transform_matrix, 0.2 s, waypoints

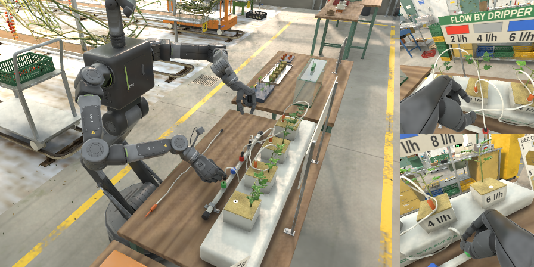R 594 -160 100, 44 58 -68, 78 -63 -4, 0, tips 15 38 125, 17 55 126, 7 44 68, -10 41 61, -21 40 55. L 590 87 264, 25 -40 -88, -85 -52 0, 11, tips 15 -28 125, 15 -65 126, 6 -44 74, -10 -41 66, -21 -39 60. Base. Camera 953 -1012 917, -40 73 -56, 88 47 -1
right matrix: 0.450 0.777 0.440 0.594 0.514 -0.628 0.584 -0.160 0.730 -0.037 -0.683 0.100; gripper: 0.000; thumb: 0.015 0.038 0.125; index: 0.017 0.055 0.126; middle: 0.007 0.044 0.068; ring: -0.010 0.041 0.061; little: -0.021 0.040 0.055
left matrix: 0.459 -0.853 0.249 0.590 -0.751 -0.522 -0.403 0.087 0.474 -0.002 -0.881 0.264; gripper: 0.011; thumb: 0.015 -0.028 0.125; index: 0.015 -0.065 0.126; middle: 0.006 -0.044 0.074; ring: -0.010 -0.041 0.066; little: -0.021 -0.039 0.060
base: 0.000 0.000 0.000

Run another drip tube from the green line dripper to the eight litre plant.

right matrix: 0.450 0.777 0.440 0.594 0.515 -0.628 0.584 -0.160 0.730 -0.036 -0.683 0.101; thumb: 0.016 0.047 0.122; index: 0.018 0.046 0.123; middle: 0.006 0.044 0.068
left matrix: 0.453 -0.856 0.250 0.591 -0.750 -0.517 -0.412 0.088 0.482 -0.001 -0.876 0.263; thumb: 0.015 -0.029 0.124; index: 0.015 -0.065 0.125
base: 0.000 0.000 0.001
